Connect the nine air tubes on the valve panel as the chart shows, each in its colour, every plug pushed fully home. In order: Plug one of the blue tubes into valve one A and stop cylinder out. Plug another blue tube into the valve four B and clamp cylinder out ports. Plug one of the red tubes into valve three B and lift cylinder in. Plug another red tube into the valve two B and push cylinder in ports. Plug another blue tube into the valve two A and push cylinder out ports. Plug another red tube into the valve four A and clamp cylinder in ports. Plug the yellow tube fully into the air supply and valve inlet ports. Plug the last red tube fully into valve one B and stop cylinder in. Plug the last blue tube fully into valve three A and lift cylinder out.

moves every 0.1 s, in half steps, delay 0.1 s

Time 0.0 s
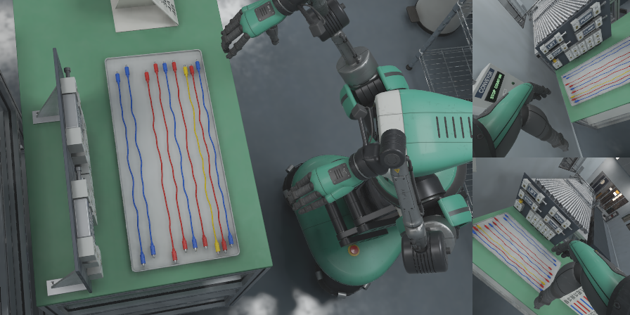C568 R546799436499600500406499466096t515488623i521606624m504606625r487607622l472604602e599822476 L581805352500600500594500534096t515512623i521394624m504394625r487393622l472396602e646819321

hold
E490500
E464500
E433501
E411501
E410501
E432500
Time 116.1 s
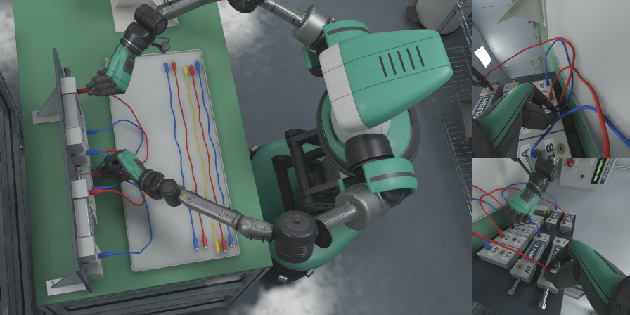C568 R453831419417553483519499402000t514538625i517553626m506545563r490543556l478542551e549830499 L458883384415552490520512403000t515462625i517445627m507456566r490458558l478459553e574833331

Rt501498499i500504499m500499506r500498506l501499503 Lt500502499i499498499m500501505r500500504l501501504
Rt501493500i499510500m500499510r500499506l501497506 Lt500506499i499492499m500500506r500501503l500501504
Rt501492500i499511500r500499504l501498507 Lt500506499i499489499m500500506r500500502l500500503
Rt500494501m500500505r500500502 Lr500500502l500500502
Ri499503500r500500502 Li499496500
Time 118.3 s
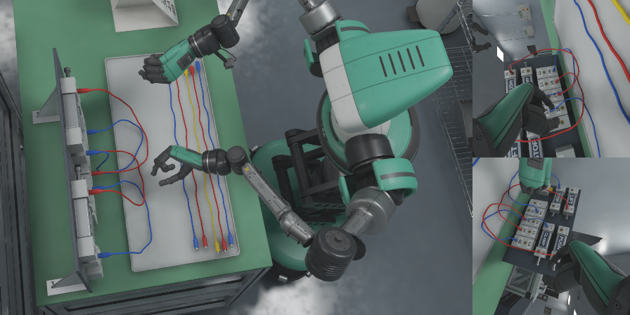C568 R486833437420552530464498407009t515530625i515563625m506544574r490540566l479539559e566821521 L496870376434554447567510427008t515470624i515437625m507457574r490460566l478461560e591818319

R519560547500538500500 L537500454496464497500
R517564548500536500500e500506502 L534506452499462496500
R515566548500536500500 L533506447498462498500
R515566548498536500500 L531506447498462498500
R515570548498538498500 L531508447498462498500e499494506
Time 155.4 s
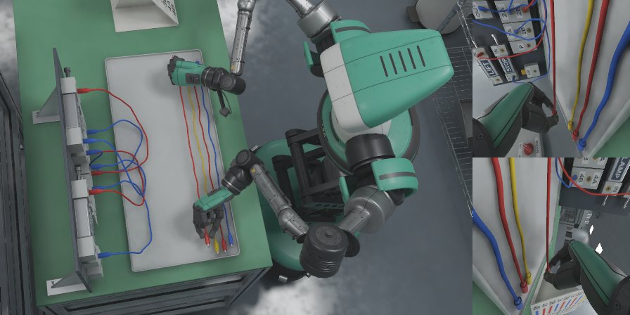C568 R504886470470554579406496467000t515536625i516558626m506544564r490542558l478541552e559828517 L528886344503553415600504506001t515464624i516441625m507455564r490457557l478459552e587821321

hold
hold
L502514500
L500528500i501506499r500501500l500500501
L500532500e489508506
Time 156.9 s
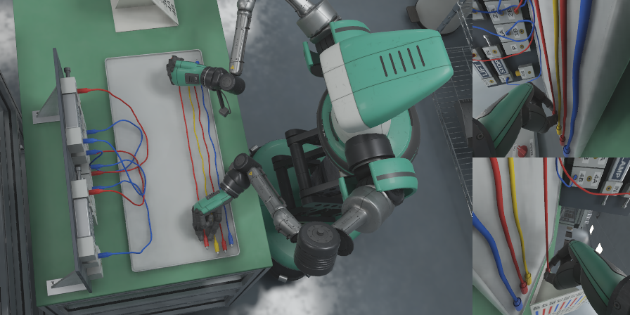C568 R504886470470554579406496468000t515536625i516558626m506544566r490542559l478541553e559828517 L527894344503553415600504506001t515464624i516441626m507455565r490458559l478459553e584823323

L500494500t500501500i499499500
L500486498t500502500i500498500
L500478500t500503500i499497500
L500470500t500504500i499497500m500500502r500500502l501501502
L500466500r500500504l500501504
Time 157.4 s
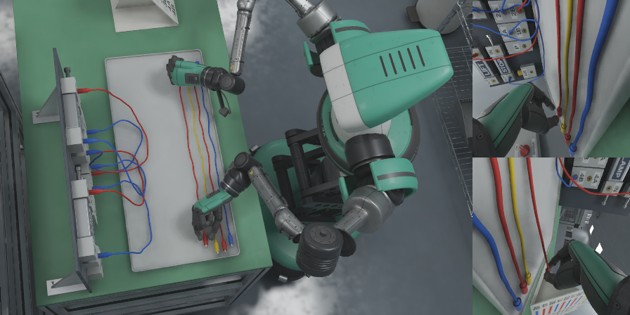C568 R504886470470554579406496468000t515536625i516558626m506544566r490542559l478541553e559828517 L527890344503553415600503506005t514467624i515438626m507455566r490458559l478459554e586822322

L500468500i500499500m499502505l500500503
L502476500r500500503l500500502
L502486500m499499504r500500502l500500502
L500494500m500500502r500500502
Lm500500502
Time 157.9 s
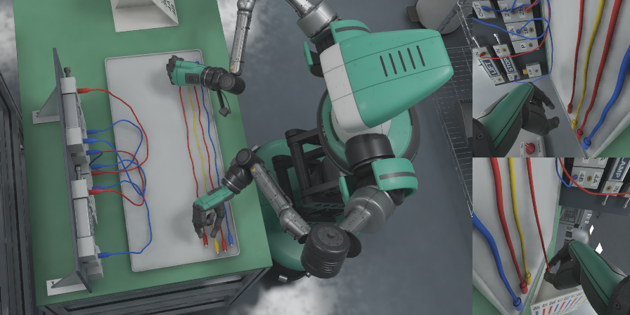C568 R504886470470554579406496468000t515536625i516558626m506544566r490542559l478541553e559828517 L528884344503553415600504506008t514469624i515437626m506456571r490459564l478460558e588820321

Lm500500502r500501501l501501501
Lm500500502r500501501
hold
Lr500501501
hold
L500502500
L501514504500504500500e495502505
L501530506500506500500e490504508
L501534506500506500500
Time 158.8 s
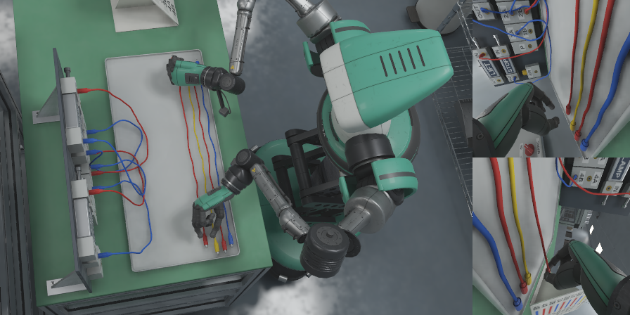C568 R504886470470554579406496468000t515536625i516558626m506544566r490542559l478541553e559828517 L527886345502553415600504504007t514469624i515437626m506457574r490460566l479461559e588820321

L501532504500504500500
L502524502
L502520500500502500500
L500512500
Rt499508498 L500508500
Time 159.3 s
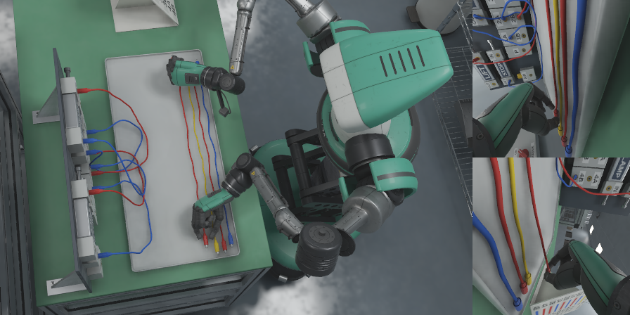C568 R504886470470554579406496467000t515536625i516558626m506544566r490542559l478541553e559828517 L527893346499553415600504502007t514469624i515437626m506457574r490460566l479461559e585823322

L500506500
L500506500
hold
Rt502508498 Lt502501500
hold
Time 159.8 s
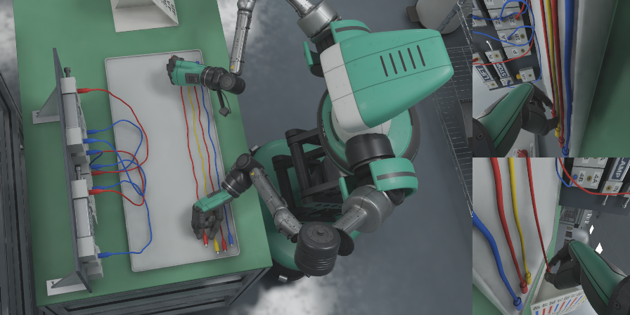C568 R504886470470554579406496468000t513536625i516558626m506544566r490542559l478541553e559828517 L527894346499553415600504502007t513469624i515437626m506457574r490460566l479461559e584824323

Li500500499
Lt503501501
Lt502496501i501505500
Li500504500
Lt502494500i501504500
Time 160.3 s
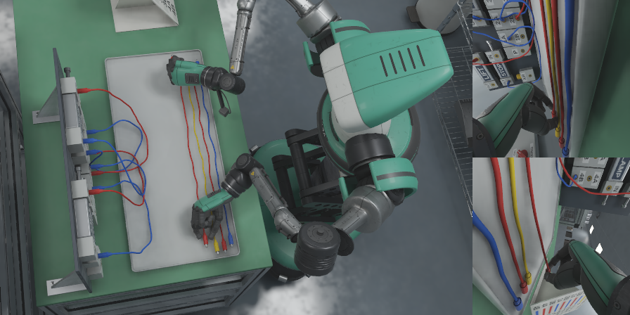C568 R504886470470554579406496468000t513536625i516558626m506544566r490542559l478541553e559828517 L527894346499553415600504502007t513469625i515438626m506457574r490460566l479461559e584824323

Lt502493500i501507500
Lt502493500i501506500
Lt501494499i501508499
Lt502494498i501507498
Lt502490496i502512496m500500497r500499498l500500498
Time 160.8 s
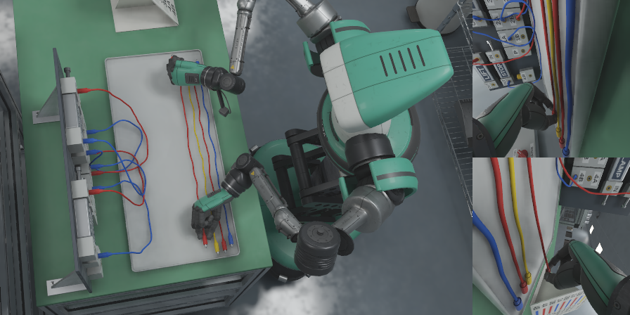C568 R504886470470554579406496468000t513536625i516558626m506544566r490542559l478541553e559828517 L527894346499553415600504501000t514464625i515440627m506457574r490460566l479461559e584824323

Lt503486495i503516494r500500497l501500497
Lm500500497r500500497
L502502498t502486495i503517494m500500497r500500497l501499497
Li503516494m500500497r500500497
Lm500500497r500500497l500500498
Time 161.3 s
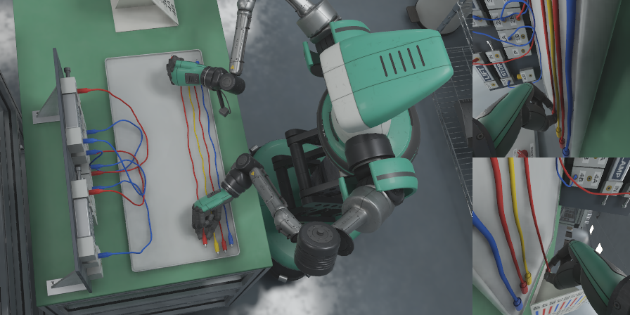C568 R504886470470554579406496468000t513536625i516558626m506544566r490542559l478541553e559828517 L527894346499553415600504501000t514462624i516441626m506456570r490460562l479460555e584824323

Lm500500497r500500497l500500498
hold
L502502498t502487496m500500497r500499497l500499498
L502496498
L502488498m500500497l500499498
L502474500t502488496i502513496m500499498r500499499
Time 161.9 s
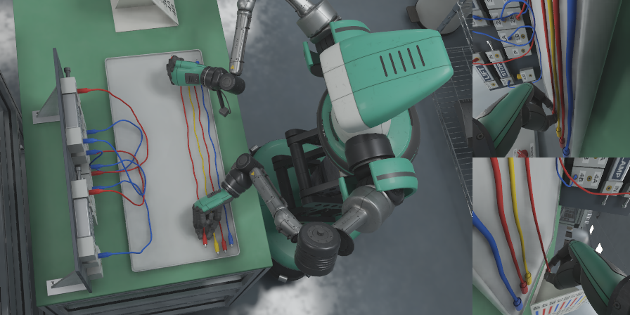C568 R504886470470554579406496468000t513536625i516558626m506544566r490542559l478541553e559828517 L527894346499553415600504502000t514463625i516442626m506456565r490459557l479459552e585823322

L502458500t502491497i501509497m500499498l500499499
Rt502508497i501493498 L500458500t502492498i501508498m500499500r499498500l500500501
Lm500500501r499499501
Lm500501502
Lr500500501l501500501
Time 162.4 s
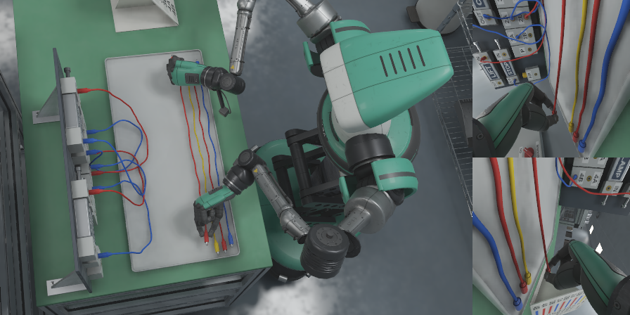C568 R504886470470554579406496468000t514536624i516558626m506544566r490542559l478541553e559828517 L527886346499553415600504501000t514464625i516442626m506455564r490458557l478459552e588821321

L500498500
hold
hold
L502498500e501492504
hold
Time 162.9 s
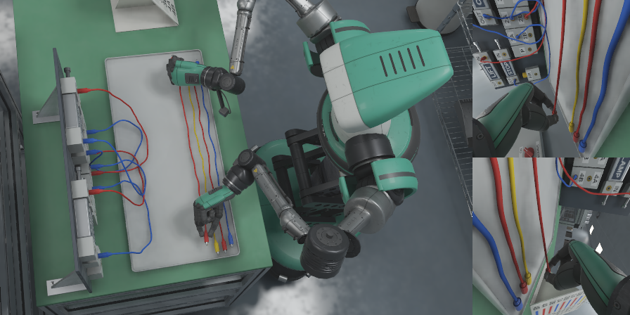C568 R504886470470554579406496468000t514536624i516558626m506544566r490542559l478541553e559828517 L527886346499553415600504502000t514464625i517442626m506456565r490458558l479459553e588821321

hold
hold
hold
R498482512500488500500 L499484494502508502500
R496464522500476500500 L500466490503518505500
R495454517498470500500t502508498i501492498e557524572 L496454497503524505500
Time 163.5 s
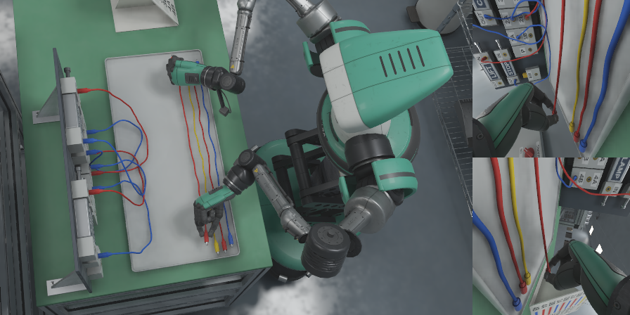C568 R503885471468554578407496465000t514536624i516558626m506544566r490542559l478541553e561828519 L527885345497553415600504499000t514464625i517442626m506456565r490458558l479459553e589819320

R492454509498466502500e556538566 L493454507503526505500t501491497m500500501e544502462
R488460500500464502500t501509498i502490497r500500499e552540557 L483458513505528505500t501490497i501510497m500499500e538516463
R485466491500462502500t500510497i502488496m500500499r500500498l500501499 L478460518505528507500t501489496i501512496m500499499r500500499l500500499
R485468481500462500500t500511496i502487495m500500498 L477460524505530507500t501488496i501513495m500499498
R487468475500462502500t500513495i502487495r500501498l500501499 L478460528505530507500t501489497i501512496m500500498r500499498
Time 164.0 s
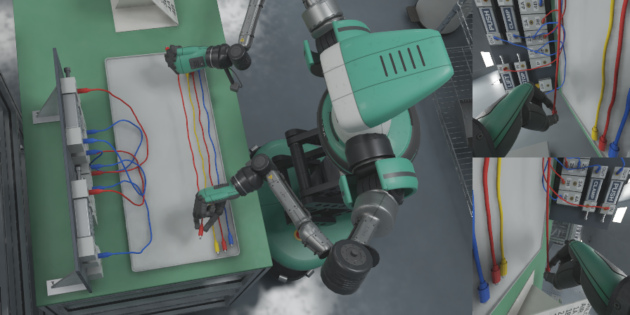C568 R500874471446554564422495438000t516537625i516558626m506545565r490542558l478541553e574836534 L523874348475556421597509476000t515463625i516441626m506455565r490458558l478459553e600820311

R485474471498462502500t501515495i503486495m500500498 L478462530505528507500t502490497i502510497
R484478466498462502500 L475464534505528505500t502488497i502511497
R483478462498464500500t502514495i502486495l501500499 L473464535505530505500t502487496i502512496
R483480460498464500500 L470464537505530507500t502488496i502511496l500500499
R482480458498462502500 L470464537507530507500t502487496i502512496e511496498
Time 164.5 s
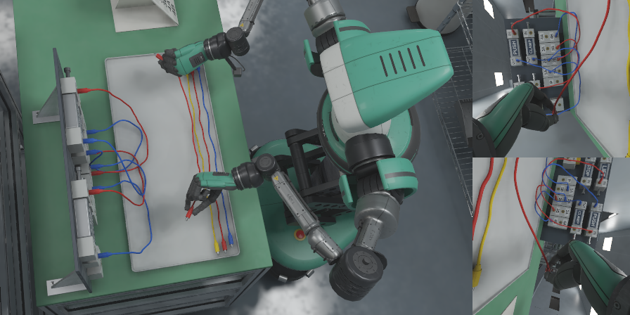C568 R495867462427554542447494416000t514537624i517558626m506545563r490543556l478542551e580839538 L516864357453557433587516452000t514463625i516442626m507455563r490457556l478459552e605820308

R482482456498462502500 L472464539507530505500t502486495i502513495
R480482455498462502500 L472464541505528505500t502485495i502515495
R476484455498462502500e490482490 L469466543505528507500
R472486456500462500500 L467468543505530507500
R470486455500464500500 L468468541505530507500
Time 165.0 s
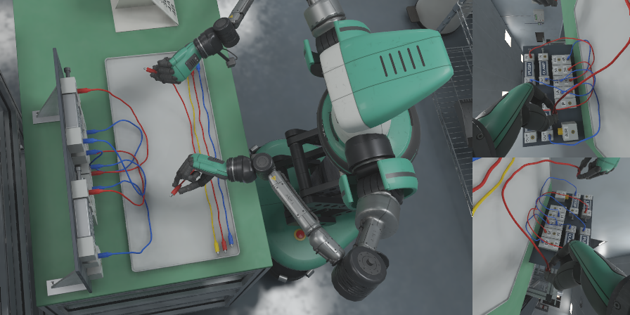C568 R490863450417553515478492403000t514537624i516558626m506545563r490543556l478542551e579837537 L507855368434556450570523433000t514463625i517442626m507455563r490457556l478459551e606819308

R464488452498464502500e470484476 L469468543507530505500
R455492450498464502500e461484468 L469466545507530505500
R436500451498466502500e447500459 L467468544505530507500
R420508450500472502500e429522445 L465468544505530507500
R415520443500478500500e425532434 L465470544505528505500
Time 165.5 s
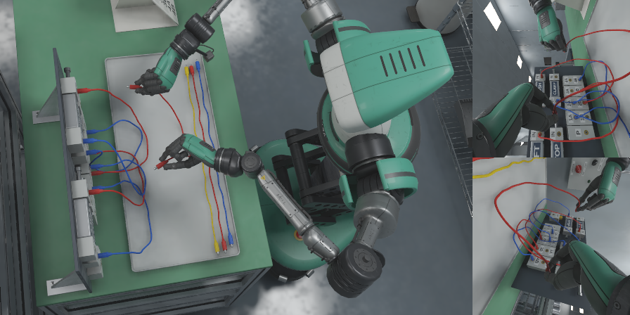C568 R478860436416553488510492401000t514537624i516558626m506545563r490543556l478542551e569832529 L498846380421554472549529418000t514463625i517442626m507455563r490457556l478459551e603818310

R423524434498484500500 L465470544505528505500
R440520433t502513496i502485495 L470470541505526507500
R455518438500496502500 L475476536505522505500
R471512450 L481480527504518503500
R483510464 L486486520504512503500t503487496i501513495
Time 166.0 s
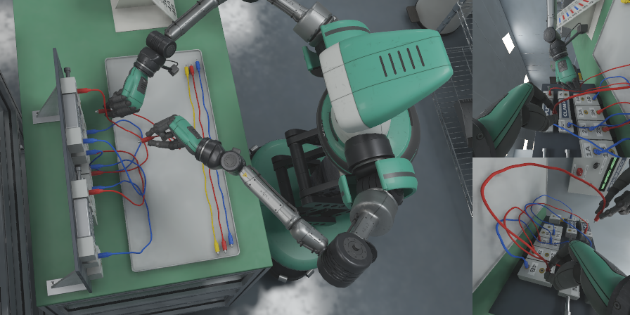C568 R460865420418552477521491403000t514536624i516557626m506545563r490543556l478542551e553839512 L489838392414551494527534410000t514463625i517442626m507455563r490457556l478459551e597815316

R494506480t502512496i502487495 L494492511502506502500t502491498i500509497
Rt502508498i502491497 Lt502492498i500507498m500500501r500500501l501500501
Rt501507498i501492497m500500501r500500501l500500501 Lm500500502r500501501l501500502
Ri501492498m500500502r500499501l500499502 Lr500501502
Rr500499502
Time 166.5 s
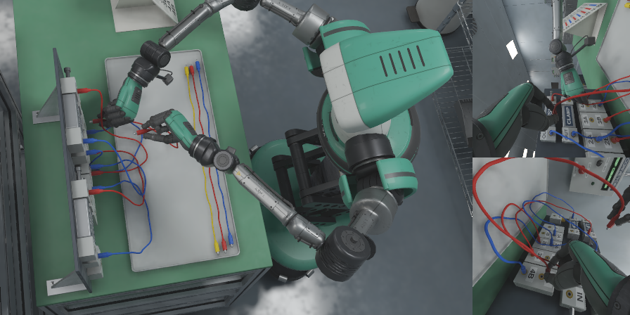C568 R457866415418552477522491403001t514535625i516557626m506545563r490543556l478542551e550840507 L487836395413550499521536409000t514464625i516442626m507455564r490457557l478459552e596814318

Rm500500502
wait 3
L500500500
hold
hold
R500498500 L502500500
hold
R500504500
R498514498
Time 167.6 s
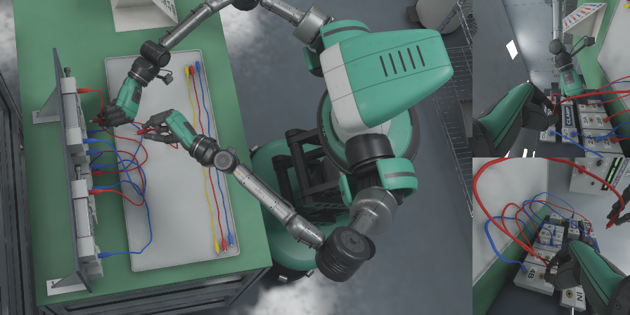C568 R457866415418552477522491403001t514535625i516557626m506544566r490542558l478541553e550840507 L487837395413550499521536409000t514464625i516442626m507455565r490458558l478459553e596814318

R496520497
R493518497500502500500
R491510496
R489504496
R488500498
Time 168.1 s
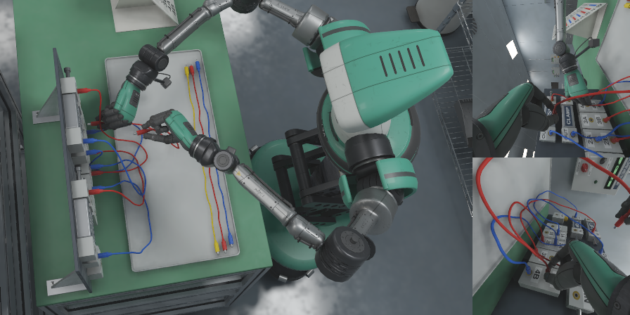C568 R456870414418552478521491403001t514535625i516557626m506544566r490542558l478541553e549842506 L487837395413550499521536409000t514464625i516442626m507455565r490458558l478459553e596814318

R488500498
R490500500
R494498499
Rt501509498i501490497
R496500499t501511497i502489496m500500499r500500499
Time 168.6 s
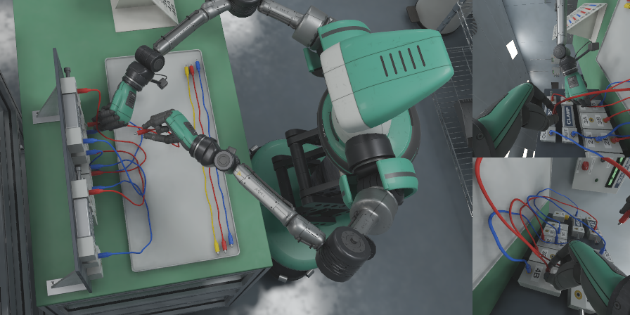C568 R454870414418552478521491403000t514535625i516557626m506544566r490542558l478541553e548844504 L487837395413550499521536409000t514464625i516442626m507455565r490458558l478459553e596814318

Rt501512497i502488496m500500498l500501499
Rt502514496i503486495r500501498
R494500501500500498500t502516494i503484494
Rt502517494l501500499
R494500499m500501499 Lt500492497i501508497m500500501
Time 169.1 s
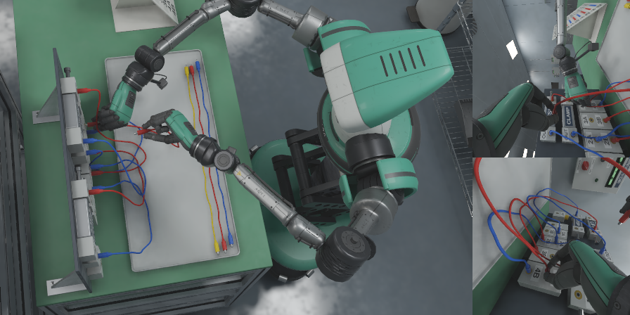C568 R453870414418553478521491403000t515536625i517557626m507545564r490543557l478542552e548844503 L487837395413550499521536409000t514464625i516442626m507455565r490458558l478459553e596814318

R492500498
R492500500e497494493
R492502500
R492500500
hold
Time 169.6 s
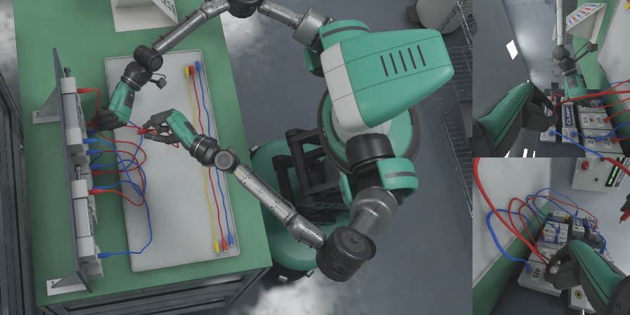C568 R453870413418553477521491403000t516536625i517557626m507546563r490543556l479542551e547843503 L487837395413550499521536409000t513464625i516442626m507455566r490458558l478459553e596814318

hold
Ri502483494
R496500501t501514495i502486494m500499501l500500501
R498500502t500505498i500495497m500499505r500498504l500500503
R500500500t500497500i499504499m500499507r500496505l501498507 Lt502491498
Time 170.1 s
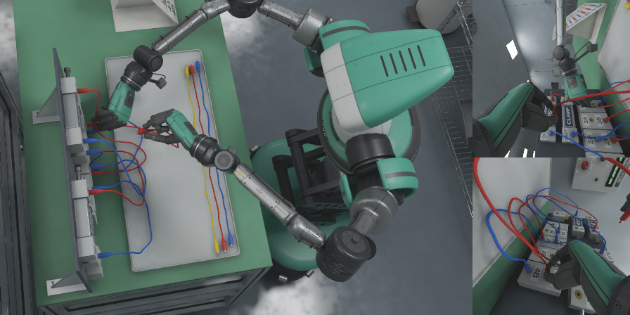C568 R453870413418553478521491403000t516536625i518557626m507545563r490543556l478542551e548843503 L487837395413550499521536409000t513464625i516442626m507455566r490458558l478459553e596814318

R504500501t499495500i498506500m500498508r500498505l500498504
R510500502502502500500t499494500i498506500m500499507l500499502
R515502505502504502500m500499504r500500502l500500502
R512502502500504502500t500499500i499501500m500501502r500500502
R506502501r500500502
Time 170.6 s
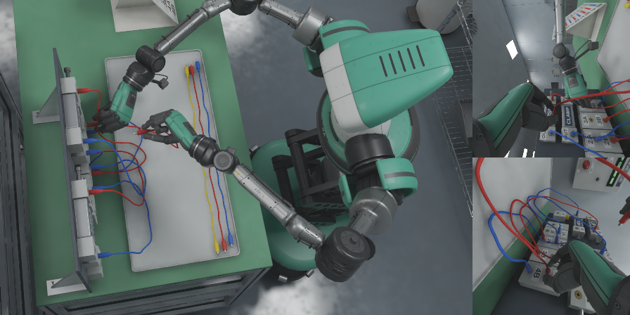C568 R454870414418553479520492402008t515530624i516563625m507543574r490540562l478540557e548841504 L487837395413550499521536409000t514464625i516442626m507455566r490458558l478459553e596814318

Rr500500502l500500501
Rr500500502
hold
Rl500499501
Rt500503500i500497500
R502498498t500505500i501494500
R503498496t500505500
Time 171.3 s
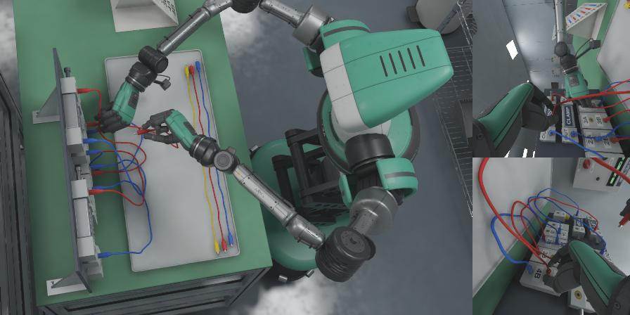C568 R455871414417552480519492402007t515531624i515563626m507544574r490540566l478539560e549840505 L487837395413550499521536409000t514464625i516442626m507455566r490458558l478459553e596814318

Rt500505500i501494500
Rt500505500i500495500
Rt500505500i500494500
Rt500503499i500496499
R498498500t501509497i502490497m500500499r500500499l501500499
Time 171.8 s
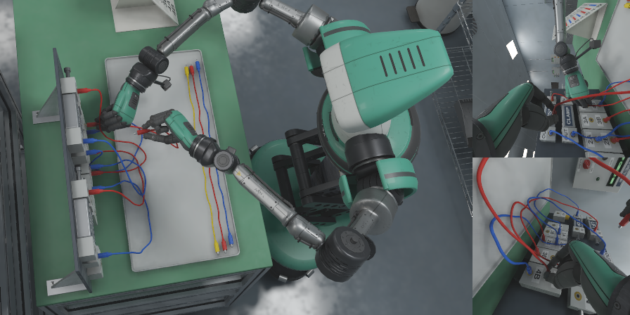C568 R455871414417553480519492402000t515537625i516556626m507544574r490540566l478539560e549840505 L487837395413550499521536409000t514464625i516442626m507455566r490458558l478459553e596814318

R494498499t501515495i503485495m500500497r500500497l501500497
Rt501517495i503484494
Ri502484494m500500497r500500497l501500497
Rm500500497r500500497l501501497
Rm500500497
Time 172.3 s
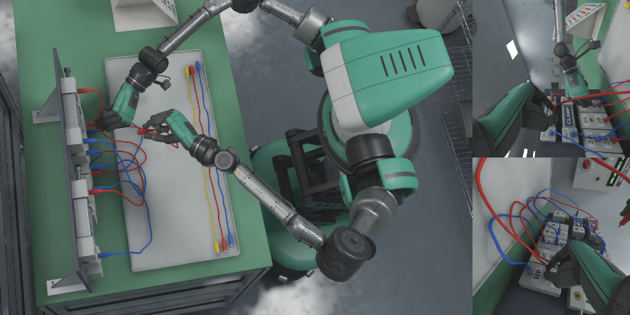C568 R455870414417553480519492402000t516538625i517554626m507544571r491540563l479539557e549840505 L487837395413550499521536409000t514464625i516442626m507455566r490458558l478459553e596814318

Rm500500497r500500497l500500498
R492500500m500500497r500500497l500500498
R488500500
R485500501m500500497r499501498l500501498
R484502501
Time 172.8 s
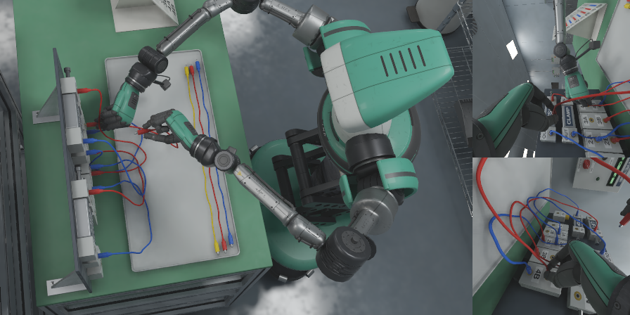C568 R455870414417553480519492402000t516538625i516554626m507544566r491540558l479540553e548841504 L487836395413550499521536409000t514464625i516442626m507455566r490458558l478459553e596814318

R480502500
R480502500m500501498r500501499l500501499
hold
hold
Rr500502499
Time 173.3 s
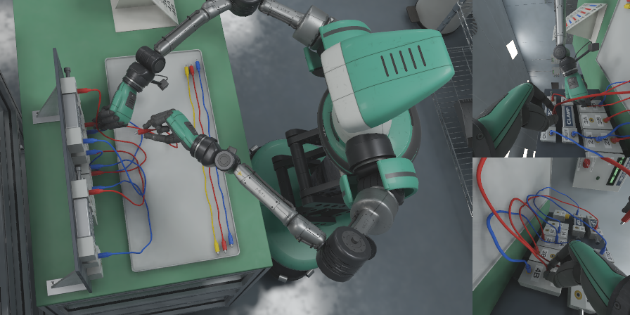C568 R454870413418553479519492402000t516537625i516554626m507545563r490541557l478541551e548842503 L487836395413549499521536409000t514464625i516442626m507455566r490458558l478459553e596814318

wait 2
R494502501
R502500502
R506500501
hold
R504498501
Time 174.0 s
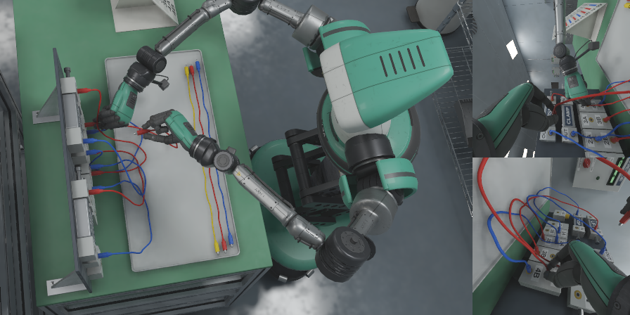C568 R454870414417552480519492402000t515538625i516554626m507545563r490543556l478541551e548841504 L487837395413550499521536409000t514464625i516442626m507455566r490458558l478459553e596814318

hold
hold
hold
Rt501513495i502487495m500500501r500500501l500500501 L498500510
Rt501504498i501496498m500499505r500499502l501498502 L497500518
Rt500495499i499506499m500501507r500498506l501498505 L495502524
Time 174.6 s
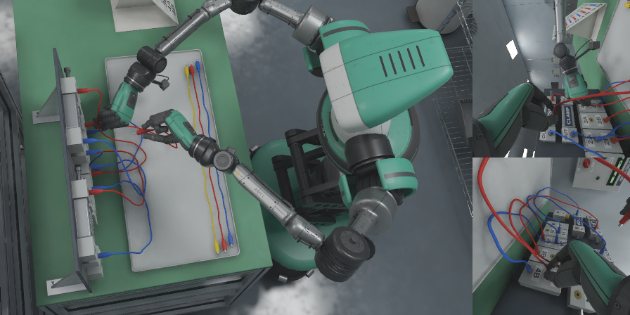C568 R454870414417552480519492402000t515538625i516554626m507545563r490543556l478541551e548841504 L486837395413550499521536409000t514464625i516442626m507455566r490458558l478459553e595814318

R506496501t500493499i499509499m500499509r500498508l500498507 L495500527
R521486508500502500500t500493499i499509499r500499507 L492502533
R536478515500506500500t500496500i499506500l500500503 L491502535
R547474521500510500500i500502500m499500502r500500502e533428529 L491502535e486506509
R550476524500512500500l501500501e541408520 L492500531e480502520
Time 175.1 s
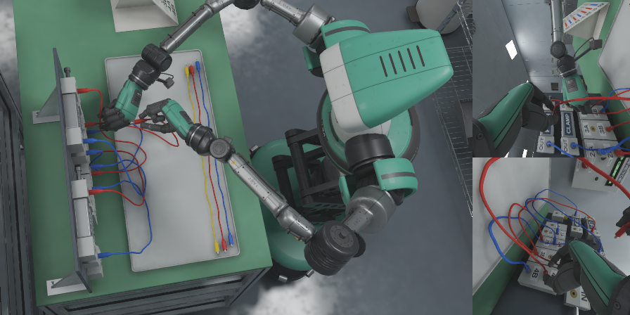C568 R458868415417552481517492402008t515530624i515563625m507544573r490540565l478539559e551837508 L484838403413550499521536409000t514464625i516442626m507455566r490458558l478459553e590816322

R552478526500512500500e547402511 L490502529e480506519
R548486526500512498500e540440516 L491504525e483506515
R540492522501514496500e524494531 L492502521e487504514
R534494523500516498500e514530542 L492502519e488504512
R532490523500514500500e512534541 L492502519502502500500e488506512
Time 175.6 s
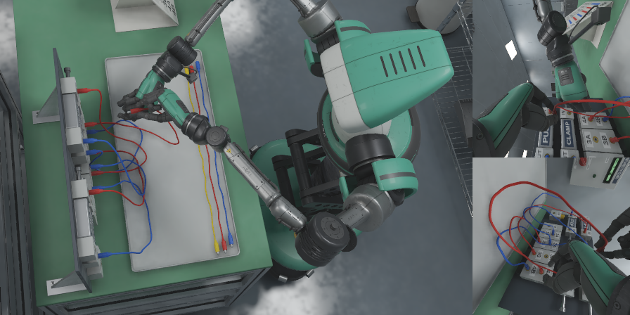C568 R471864422416553490506492401009t515530624i516564625m506544575r490540566l479539560e561821514 L482838410413550499521536409000t514464625i516442626m507455566r490458558l478459553e585817327

R534486525500514500500 L492500519
R548488534500522498500 L489504526
R562486547502530498500 L483506537
R563490553500536500500 L475508542
R557496552500538500500 L472508539
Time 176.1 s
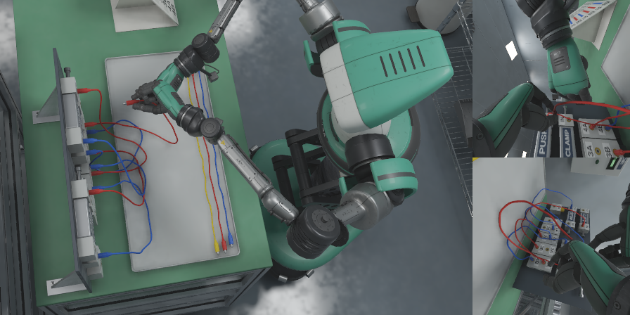C568 R482861431416553506488492401009t515530624i516564625m506544575r490540566l479539560e566828525 L478840417413550500521536409000t514464625i516442626m507455566r490458558l478459553e581818332

R551502551502536498500 L464512528t502490497
R546506548502536498500e516498511 L458514516i501507498
R540508546502538498500 L456516504
R536510548502538498500 L458514498t503489497i502509498m500500499
R532514547503538496500 L461512492t502491497i501508498r500500499
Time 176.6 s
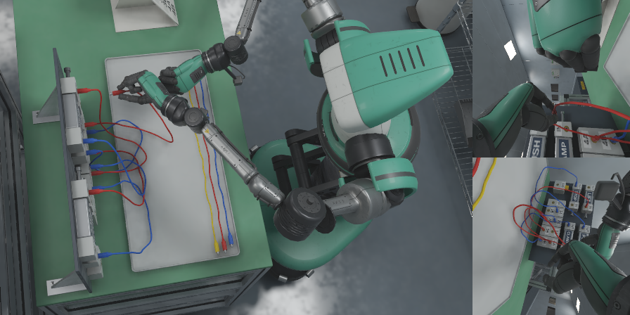C568 R495861446422553533456492410009t515530624i516564625m506544575r490540566l479539560e572830531 L469843423413550500521536409000t514463625i516441626m507455566r490458558l478459553e574821342

R528516546503538496500 L465512491
R526518544502536498500 L469510490
R526520542502536498500 L473508491m500500501r500500501
R525526541502538498500e485488483 L477506491
R523530537503538496500e481484480 L482504490
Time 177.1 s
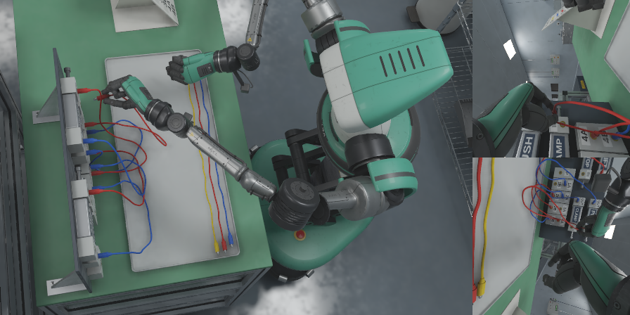C568 R503865459438554557430493429009t515530624i516564625m506544575r490540566l479539560e571830530 L459846421413550500520536409000t514463625i516441626m507455565r490458558l478459553e572821348

R521534531503538496500 L487502493t501492498i501509497
R519540526502536498500 L491502494
R517548516502536498500 L493500497
R515556507502534498500
R511550498502526498500e459492447
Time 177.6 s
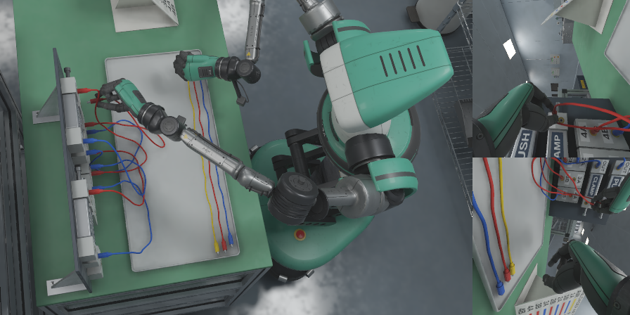C568 R509875467460554574410494456009t515530624i516564625m506544575r490540566l479539560e565828523 L456847419413549500520536409000t514464625i516442626m507455566r490458559l479459553e571821351

R505538493502516498500e471490460
R503520494500508500500e485494475
Re495500493 L502500500
hold
hold
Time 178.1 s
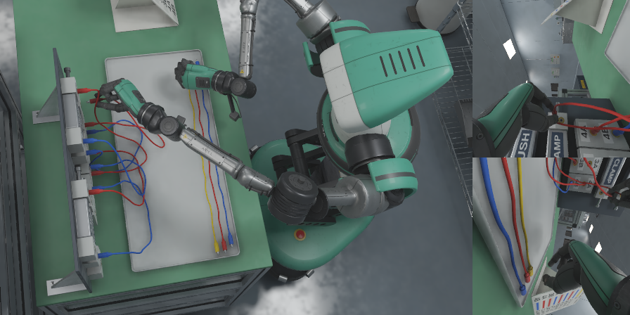C568 R511884467471554579405495469009t515530624i516564625m506544575r490540566l479539560e558827515 L456847419413549500520536409000t514464625i516442626m507455566r490458559l478459553e571821351

hold
hold
L498510498498502500500
L494520497498504502500
L493522497500506502500
L491516496500504502500
